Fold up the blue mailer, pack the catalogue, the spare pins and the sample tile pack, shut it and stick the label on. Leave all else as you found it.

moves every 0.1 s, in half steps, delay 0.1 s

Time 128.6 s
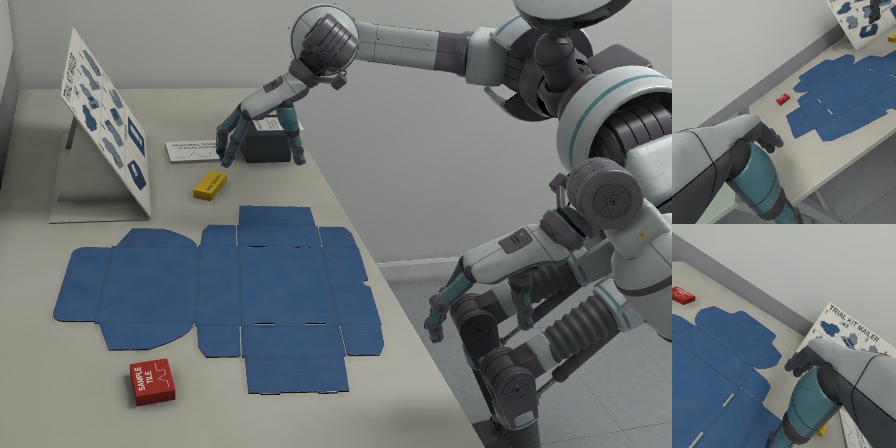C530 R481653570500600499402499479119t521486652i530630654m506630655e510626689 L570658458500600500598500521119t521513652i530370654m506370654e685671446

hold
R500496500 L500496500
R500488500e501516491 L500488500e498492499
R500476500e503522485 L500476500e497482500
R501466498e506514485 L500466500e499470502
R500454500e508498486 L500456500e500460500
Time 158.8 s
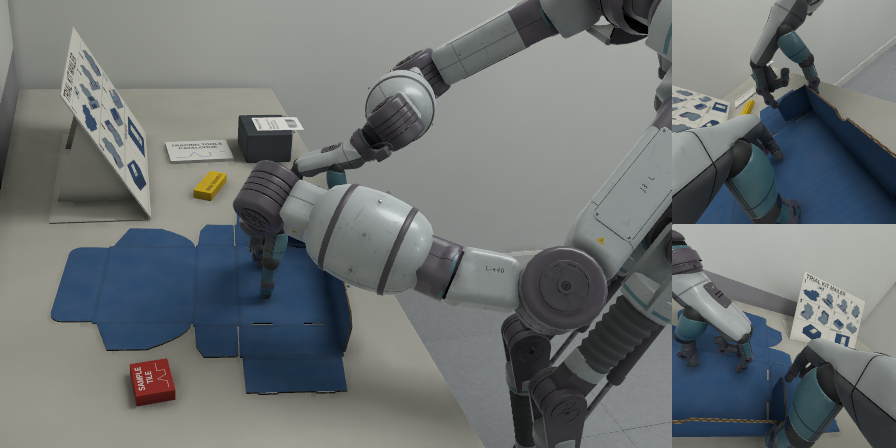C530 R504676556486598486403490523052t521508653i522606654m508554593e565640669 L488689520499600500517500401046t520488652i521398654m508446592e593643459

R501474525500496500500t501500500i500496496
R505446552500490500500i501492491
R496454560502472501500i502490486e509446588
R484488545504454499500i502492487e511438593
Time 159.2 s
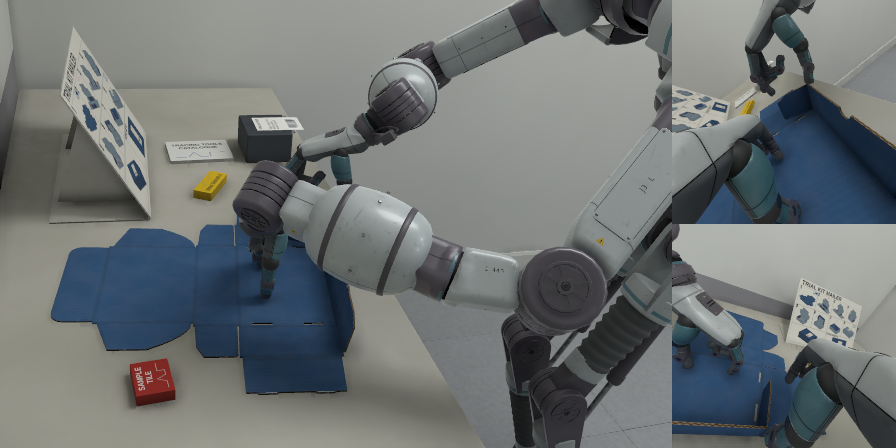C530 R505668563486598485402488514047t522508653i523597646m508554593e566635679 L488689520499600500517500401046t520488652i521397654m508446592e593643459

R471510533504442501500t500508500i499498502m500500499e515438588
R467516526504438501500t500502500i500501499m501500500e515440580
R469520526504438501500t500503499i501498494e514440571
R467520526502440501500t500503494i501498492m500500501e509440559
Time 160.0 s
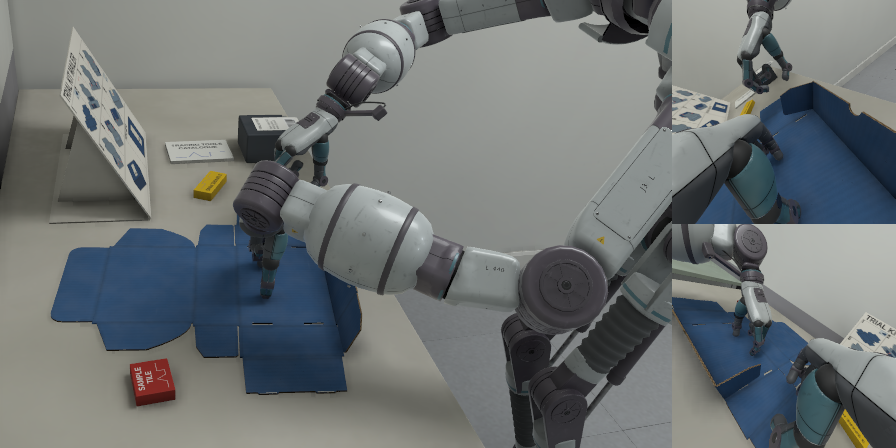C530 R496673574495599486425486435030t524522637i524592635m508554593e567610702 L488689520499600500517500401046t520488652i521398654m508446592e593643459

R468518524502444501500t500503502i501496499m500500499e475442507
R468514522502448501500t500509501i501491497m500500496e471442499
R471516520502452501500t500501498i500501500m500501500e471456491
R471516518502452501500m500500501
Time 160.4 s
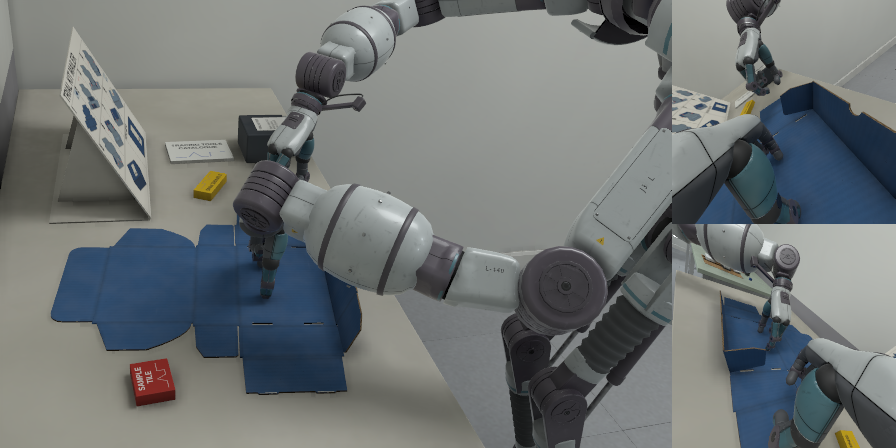C530 R492675578497599487450487414023t524527638i525586634m508554591e563601703 L488689520499600500517500401046t520488652i521398654m508446592e593643459

R472518517502450501500
R469522518504446501500
R469526520504444501500
R472542517504448501500
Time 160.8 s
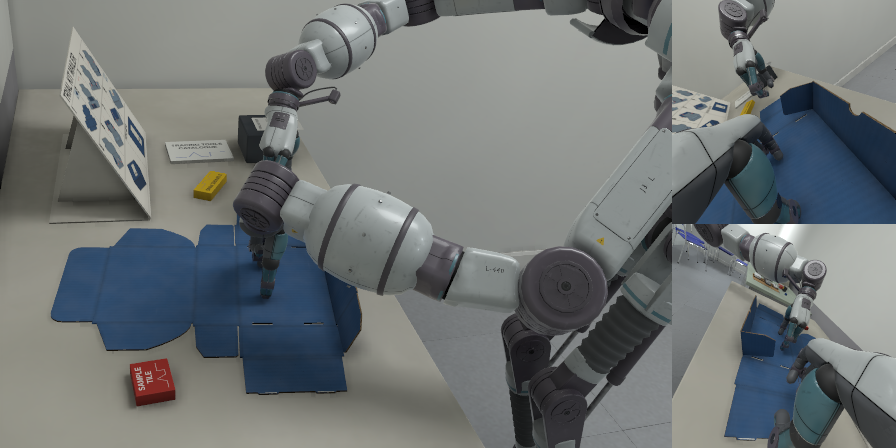C530 R487678583499599489489489401028t524524634i525592635m508554593e558602697 L488689520499600500517500401046t520488652i521398654m508446592e593643459

R477556514504458499500
R485562508502474499500e483526461
R491558503502488499500
R494538500
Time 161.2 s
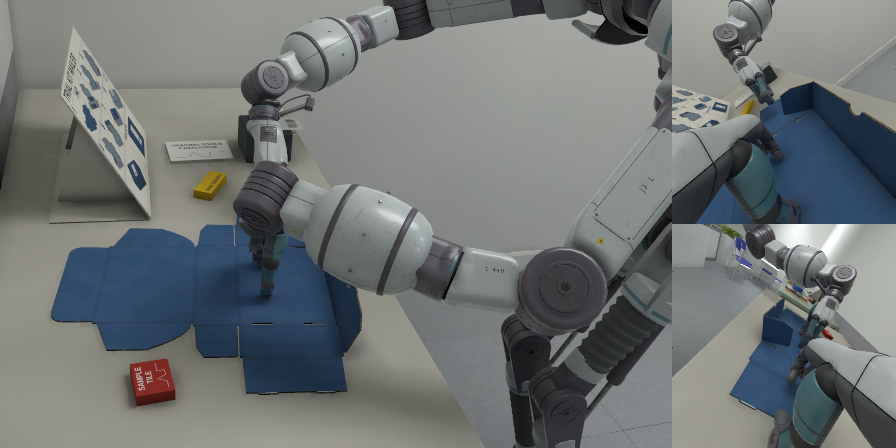C530 R485688585501599490510490401029t524524634i525592635m508554593e555607690 L488689520499600500517500401046t520488652i521398654m508446592e593643459

hold
R494508498
hold
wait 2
R494508498
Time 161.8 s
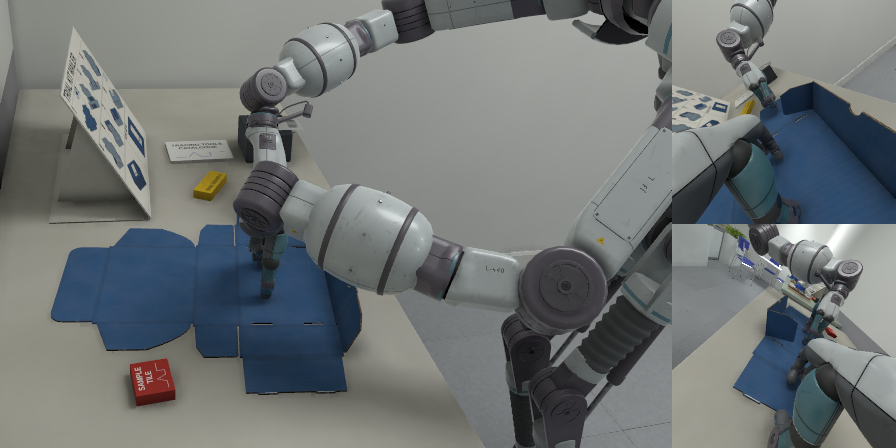C530 R485690585501600491510491401029t524524634i525592635m508554593e555608689 L488689520499600500517500401046t520488652i521398654m508446592e593643459

R492512500
R492514500
R492516500
R492516500
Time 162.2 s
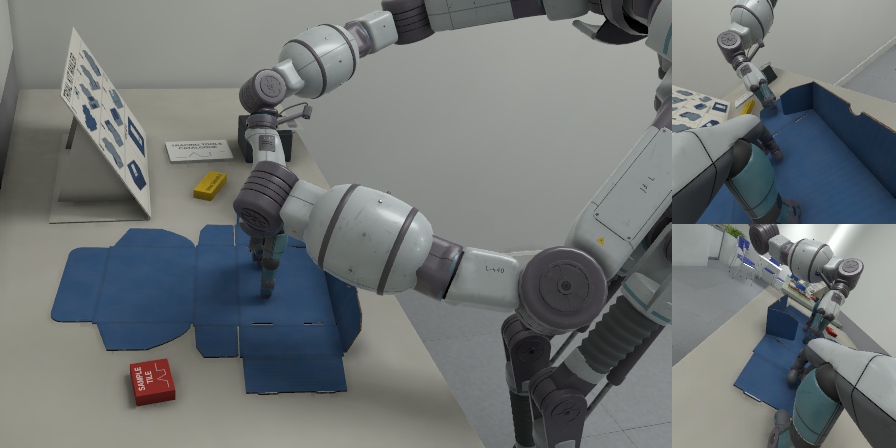C530 R484692585501600491510491401029t524524634i525592635m508554593e555609688 L488689520499600500517500401046t520488652i521398654m508446592e593643459

R492516500
R494506498
R496504499
hold
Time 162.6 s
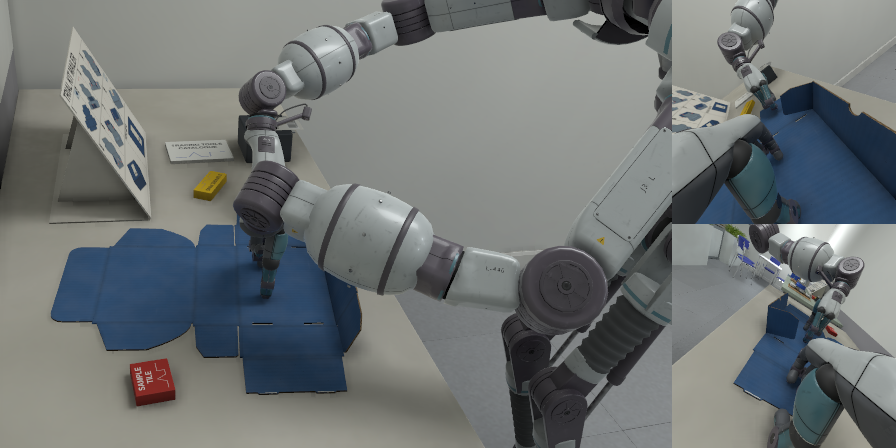C530 R484692585501600491510491401028t524524633i525592635m508554593e555609688 L488689520499600500517500401046t520488652i521398654m508446592e593643459

hold
R494506498
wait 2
R495506494
R497506491
R495506488
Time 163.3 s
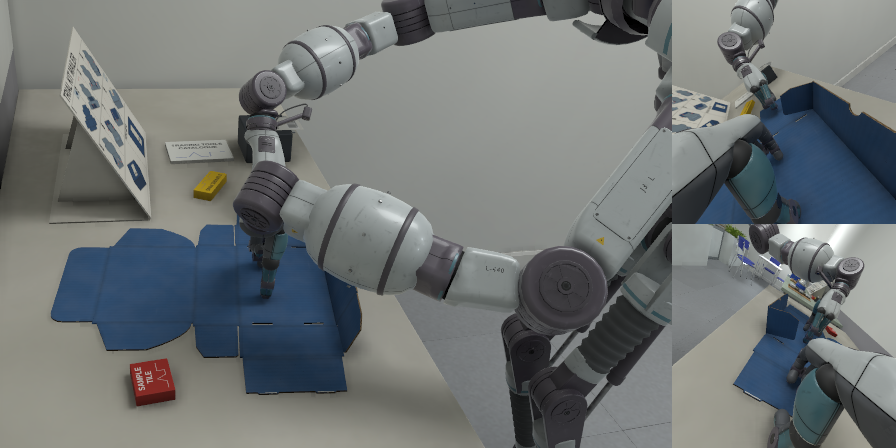C530 R484692585501600491510491401028t524524633i525592635m508554593e555609688 L488689520499600500517500401046t520488652i521398654m508446592e593643459

R495506490
R494506492
R497506491
R495506488
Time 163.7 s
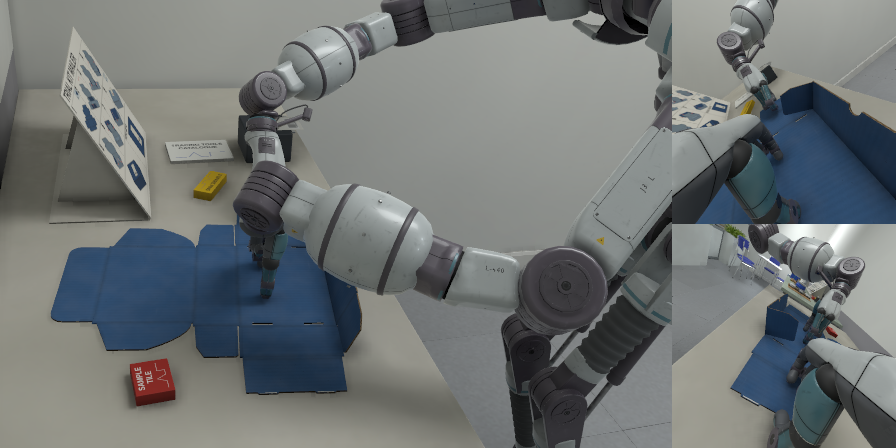C530 R484692584501600491510491401030t524523634i525592635m508554593e555609687 L488689520499600500517500401046t520488652i521398654m508446592e593643459

R494506498t500501499
Rt500502499
Rt499502498
hold
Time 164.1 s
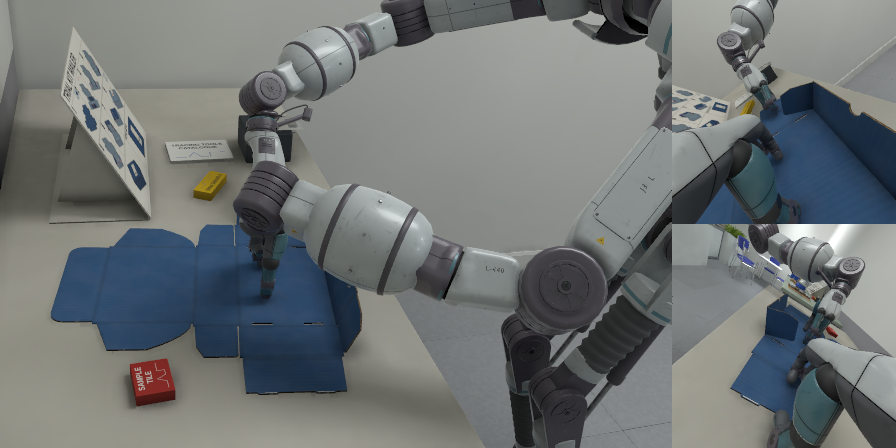C530 R484692584501600491510491401029t524524633i525592635m508554593e555610687 L488689520499600500517500401046t520488652i521398654m508446592e593643459

Rt499502499
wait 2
R494504492
R494500486498500499500t500502499
R495486484
R495470482t499503498
R497458474
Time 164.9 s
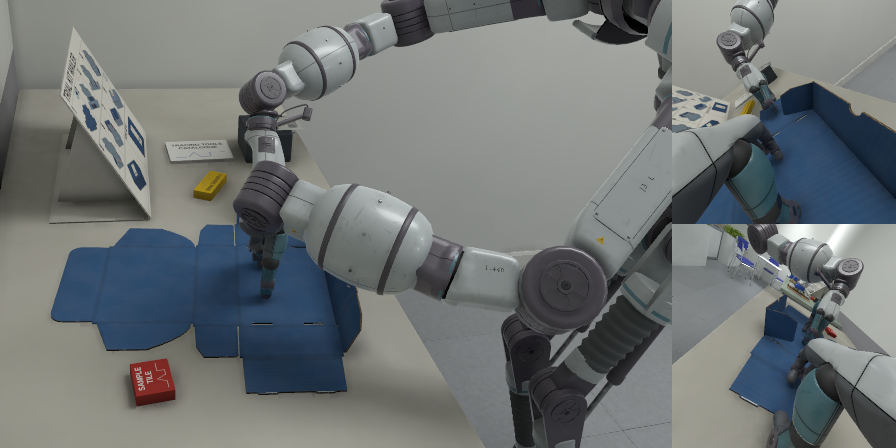C530 R484690583501600490510490401030t525522634i525592635m508554593e555609688 L488689520499600500517500401047t520489652i521398654m508446592e593643459

R500454465t498505497
R501458454e482478490
R502466446t498506497
R502480446
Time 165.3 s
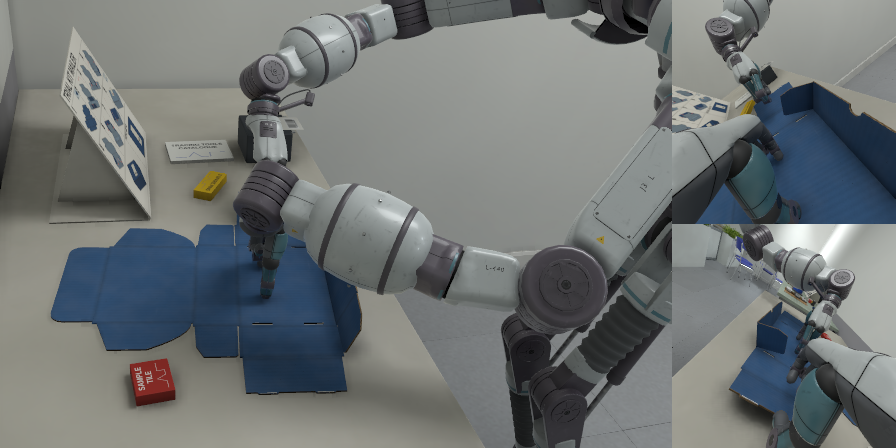C530 R485679579500600490509490401030t525523633i525592635m508554593e552604688 L488689521499600500517500401047t520489652i521398654m508446592e593643459

R501494454
R496500478
R487500496t498500501
R454500492t498499502
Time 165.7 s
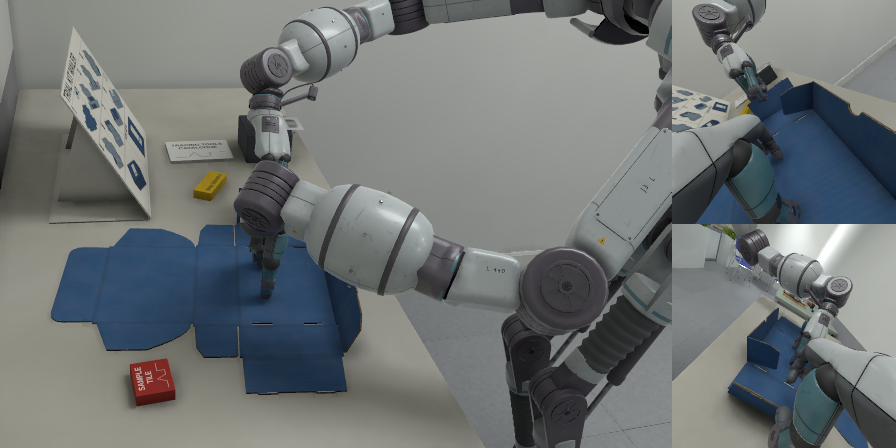C530 R486675572501600491510491401025t524528631i525592635m508554593e551603686 L489689520499600500517500402046t520487652i520397654m508446592e593643459

R422500474t500497502
R401506455t501497502e454502411
R403520449e453504400
R426544461e469514415
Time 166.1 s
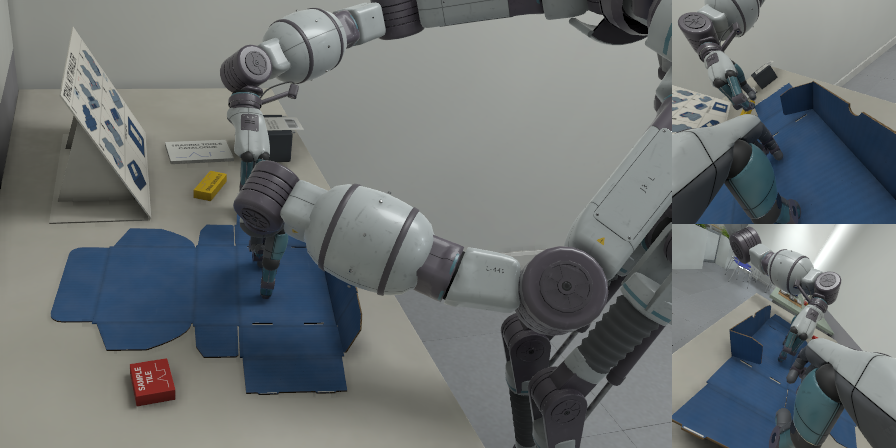C530 R472674567502599489510489401028t523525633i525592635m508554593e543604670 L488689520499600500517500401046t520488652i521397654m508446592e593643459

R455568476
R477578493
R490574497
R494550500
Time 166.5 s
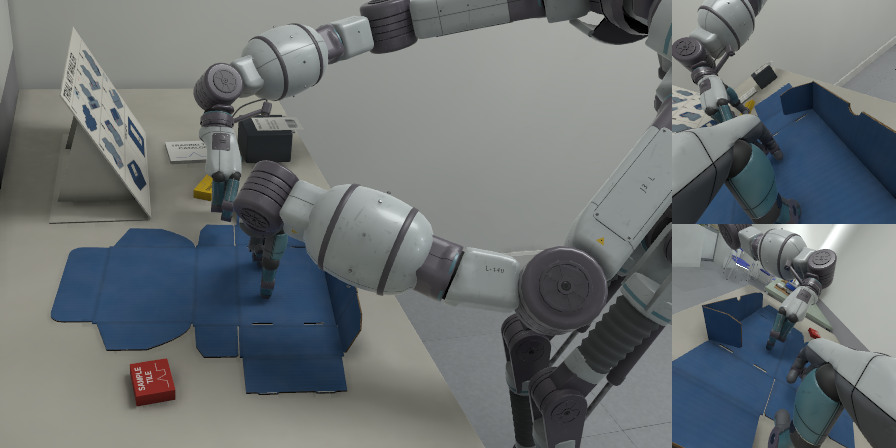C530 R464686563502599490510490401028t524525633i525592635m508554593e542611660 L488689520499600500517500401046t520488652i521398654m508446592e593643459

R494524498
hold
hold
hold
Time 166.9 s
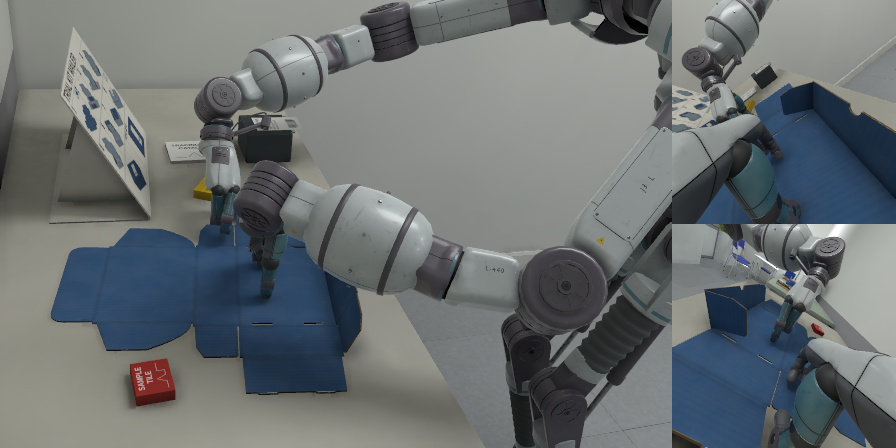C530 R464690563501599490510490401028t524525633i525592635m508554593e542612659 L488689520499600500517500401046t520488652i521398654m508446592e593643459

hold
hold
R494508500
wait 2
R494508498
hold
R494510498
R494512498
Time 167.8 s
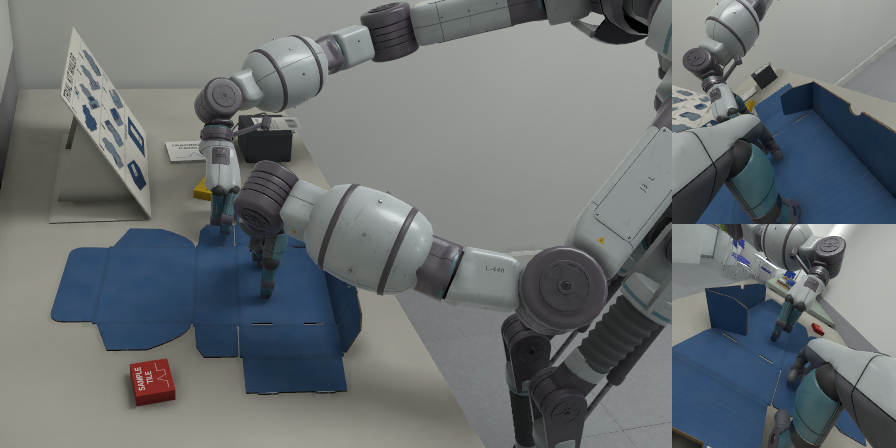C530 R464690563501599490510490401028t524525633i525592635m508554593e542612659 L488689520499600500517500401046t520488652i521398654m508446592e593643459

R496516499
R496518499
R494518498
R494516498
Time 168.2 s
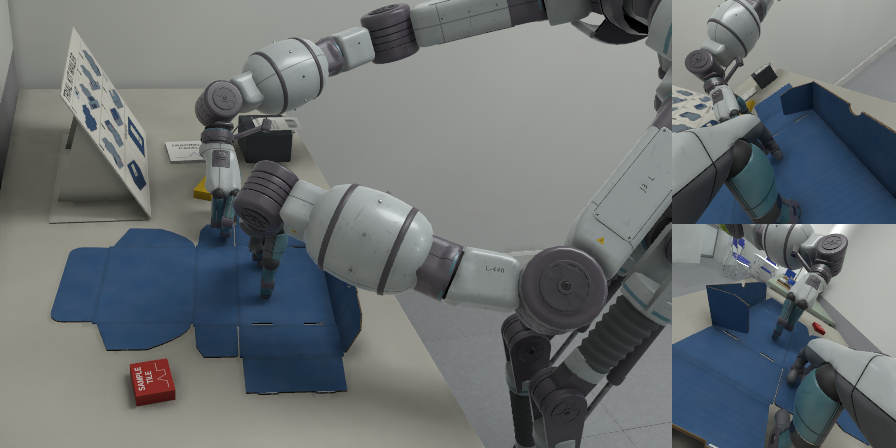C530 R464692563501599490510490401028t524525633i525592635m508554593e542613659 L488689520499600500517500401046t520488652i521398654m508446592e593643459

R494506498
hold
hold
hold
hold
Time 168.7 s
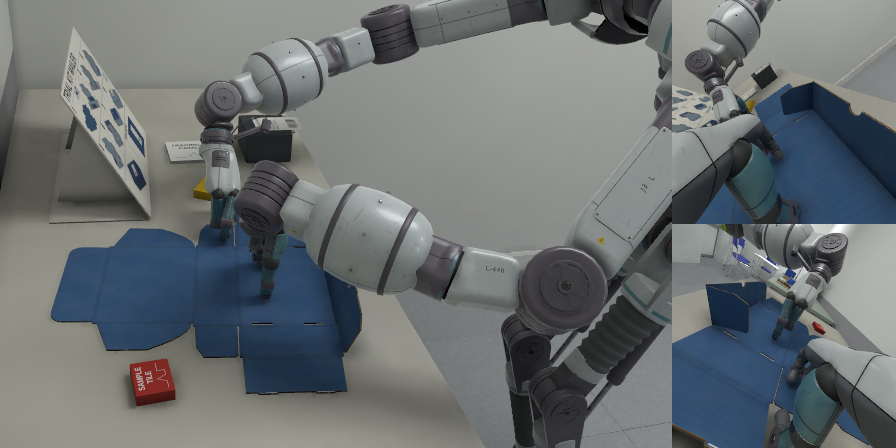C530 R464692563501599490510490401028t524524633i525592635m508554593e542613659 L488689520499600500517500401046t520488652i521398654m508446592e593643459

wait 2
R495508496
R496508493
R497508491
R497508489
R495508488
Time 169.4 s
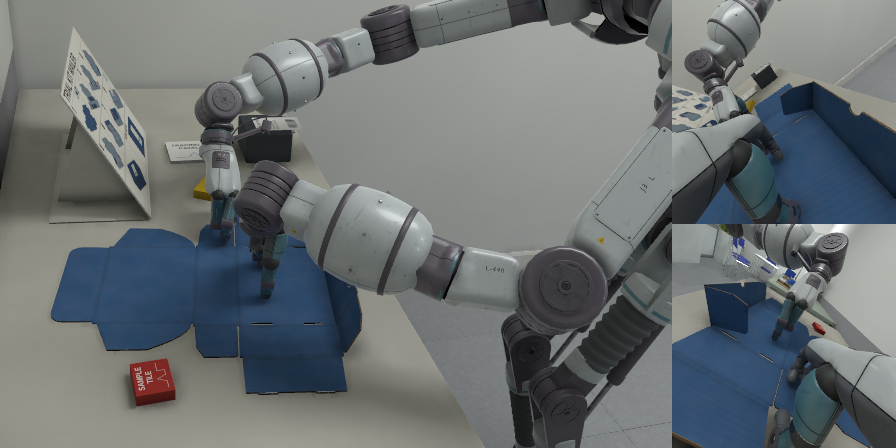C530 R464692562501599490510490401028t524524633i525592635m508554593e542613658 L488689520499600500517500401046t520488652i521398654m508446592e593643459

R495508488
R495506490
R495508490
R495508488
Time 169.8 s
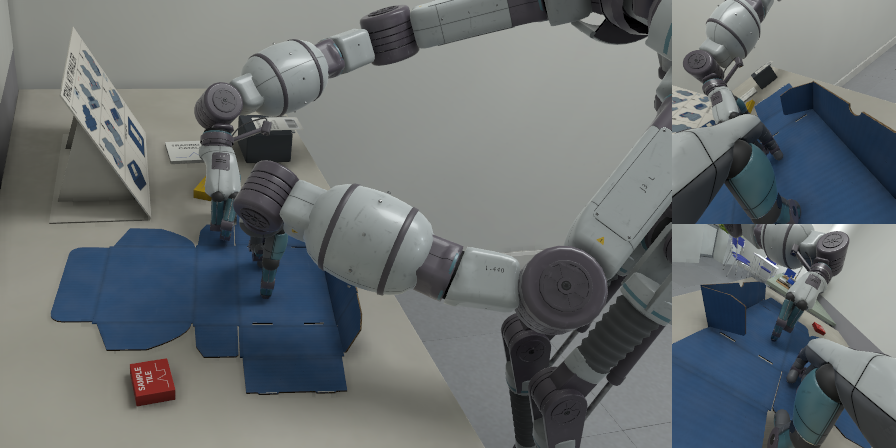C530 R464692560501600490510490401029t524523634i525592635m508554593e542613657 L488689520499600500517500401046t520488652i521398654m508446592e593643459

R494506498
R496508501
hold
Rt500501499
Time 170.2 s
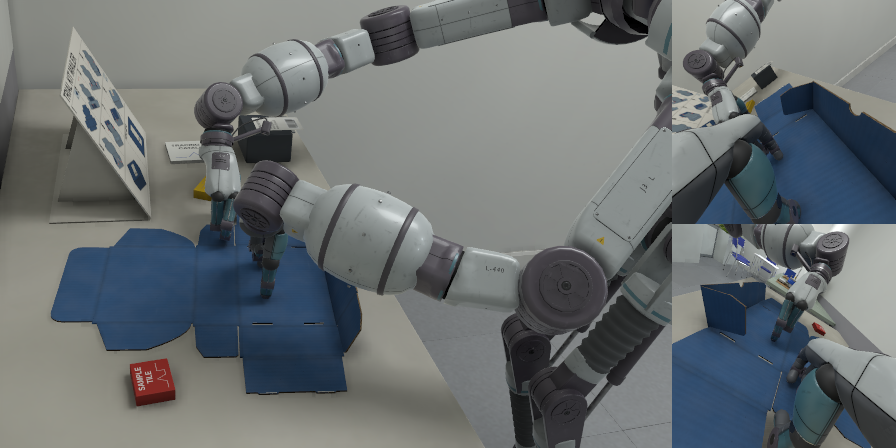C530 R464692561501599490510490401029t524524633i525592635m508554593e542613657 L488689520499600500517500401046t520488652i521398654m508446592e593643459

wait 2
R496504493
R497498489502500501500
R497490489
R497482489t500502499
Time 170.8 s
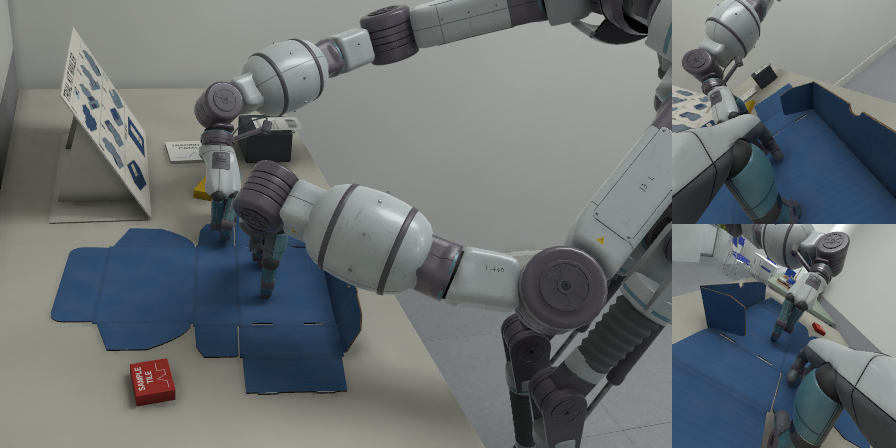C530 R464690560500600491510491401030t524523634i525592635m508554593e542613658 L488689520499600500517500401046t520488652i521398654m508446592e593643459

R496474484
R498470480t501503498
R497468474
R499470468t500504498
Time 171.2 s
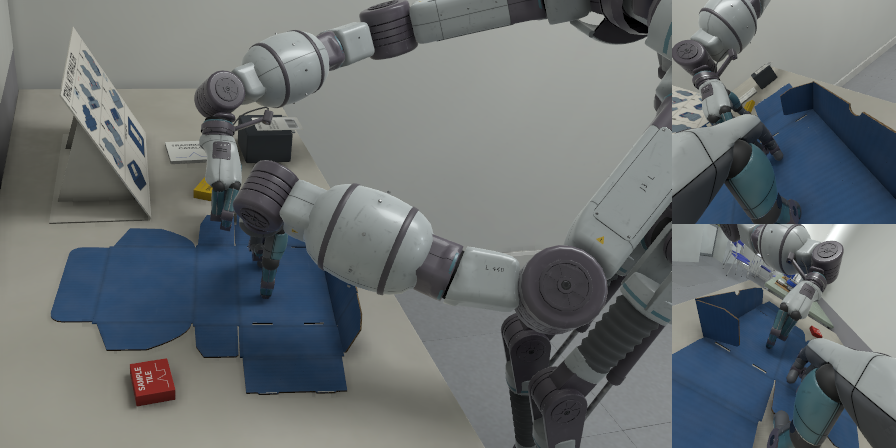C530 R465683558500600491510491401030t524523634i525592635m508554593e541610659 L488689520499600500517500401046t520488652i521398654m508446592e593643459

R501470461e488480490
R501478463
R495498494t500503499
R491520537
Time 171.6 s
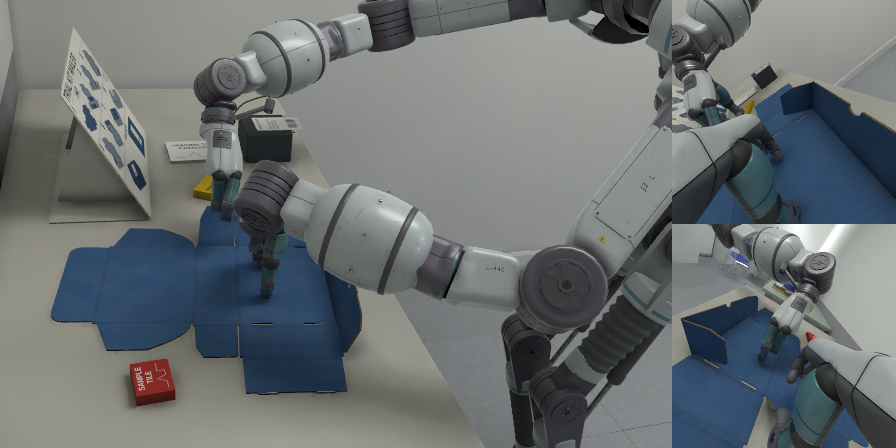C530 R465677554500600491510491401027t524526632i525592635m508554593e539606658 L488689520499600500517500401046t520488652i520397654m508446592e593643459

R487538555
R487546548t500498501
R490564524e509522497
R493570504e505524483
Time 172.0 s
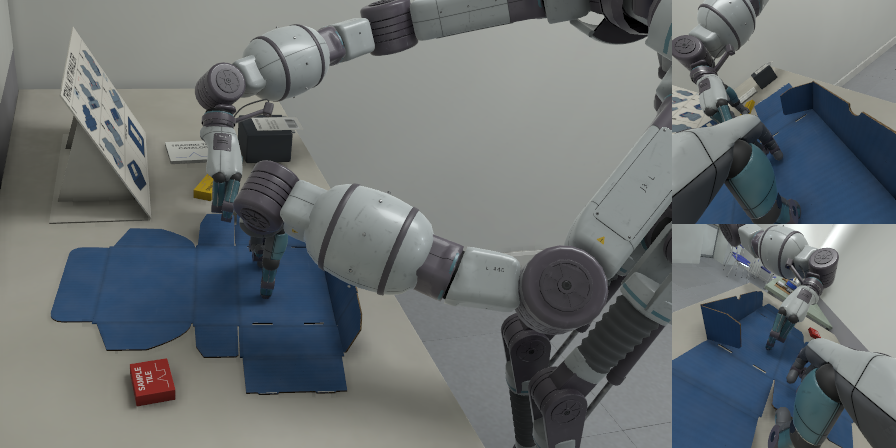C530 R464685563500600490510490401027t524525632i525592635m508554593e542610661 L488689520499600500517500401046t520488652i520398654m508446592e593643459

R496550480t500499501
R498520466501500498500
R498490458502500494500
R500474452502502488500
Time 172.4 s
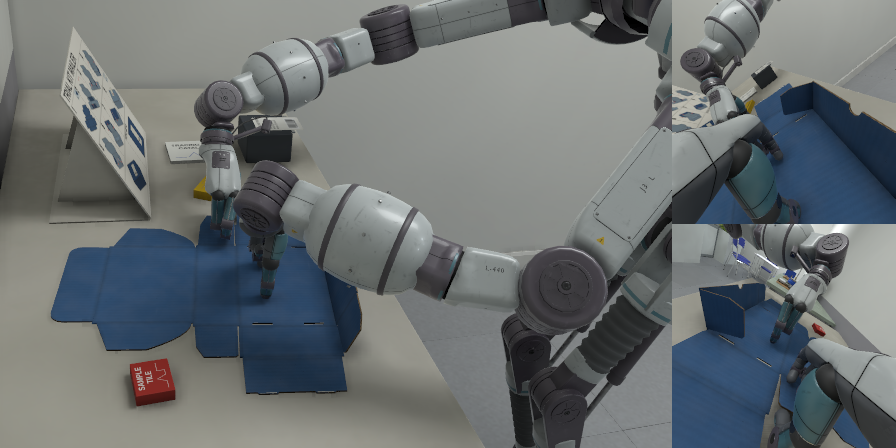C530 R465690558502600491510490401028t524524633i525592635m508554593e541613656 L488689520499600500517500401046t520488652i521398654m508446592e593643459

R498462451503502484500
R499460449501500482500
R500468446502500480500e478476443
R500478439502500480500
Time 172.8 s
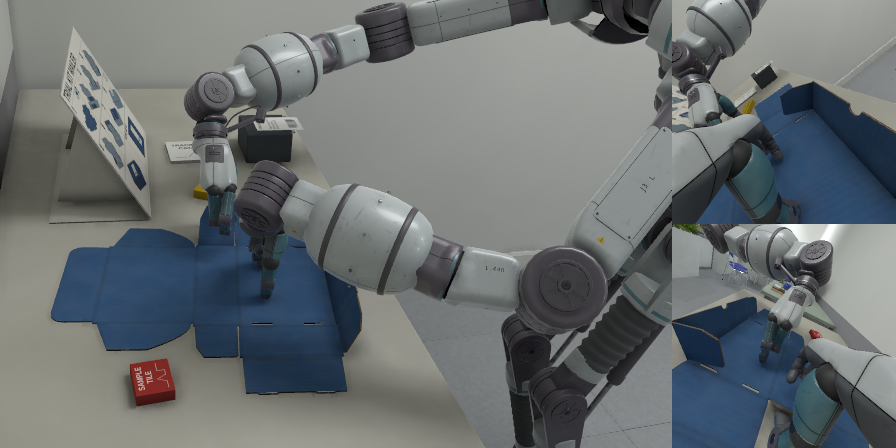C530 R467681548514599491508490401029t524524634i525592635m508554593e537609646 L488689520499600500517500401046t520488652i521398654m508446592e593643459

R499492433504500480500
R500506431503500482500
R501522434502500486500
R502534440t500500499
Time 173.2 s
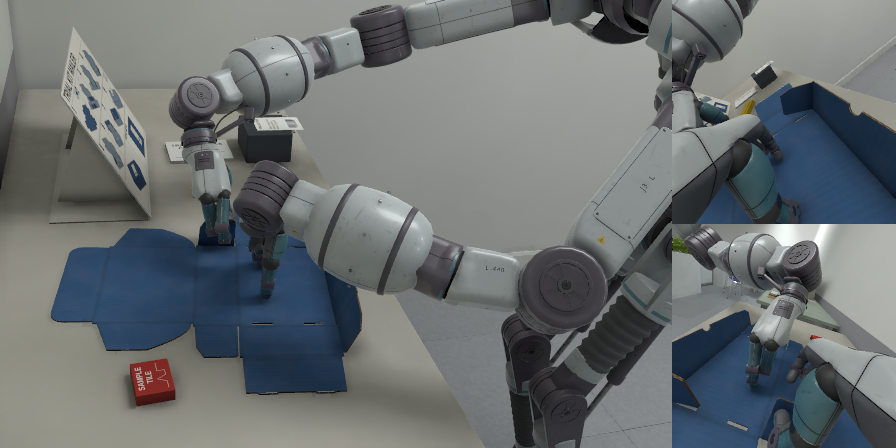C530 R468680535526596493507491401029t524524634i525592635m508554593e535608629 L488689520499600500517500401046t520488652i521398654m508446592e593643459

R502540452
R498540464
R495540475
R495540482
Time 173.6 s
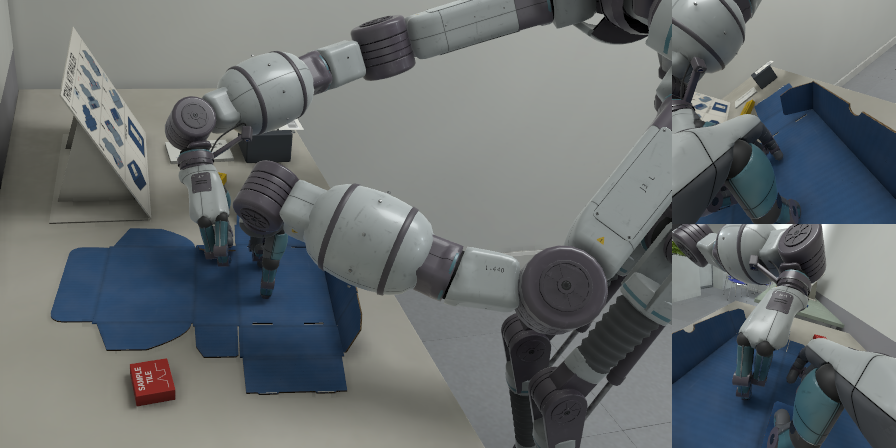C530 R469686527527596493507491401029t524524633i525592635m508554593e536611618 L488689520499600500517500401046t520488652i521398654m508446592e593643459

R495528488
R495516494
Rt500500501
hold
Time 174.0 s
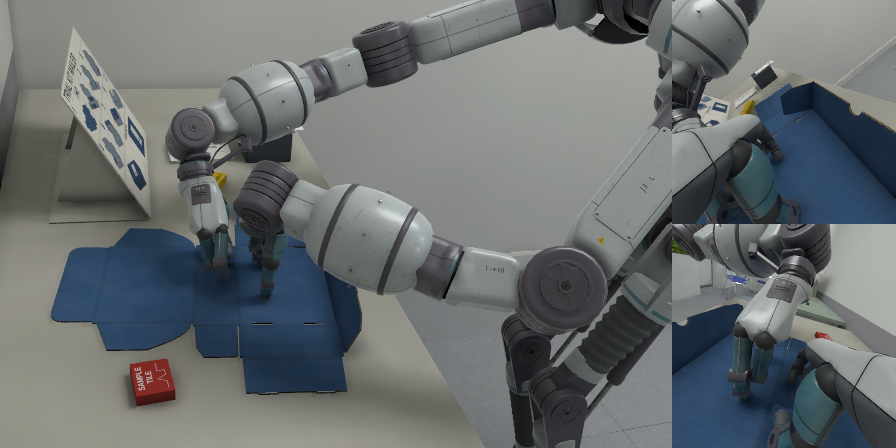C530 R470689525526596493507491401029t524524633i525592635m508554593e537612616 L488689520499600500517500401046t520488652i521398654m508446592e593643459

R495504503
R492482519499500502500e492486541 Lt501501501
R488458538499500504500e487476578 L506552495t501502501i501496501m500500501
R486452560498500512500 L505532489t501503501i501495501
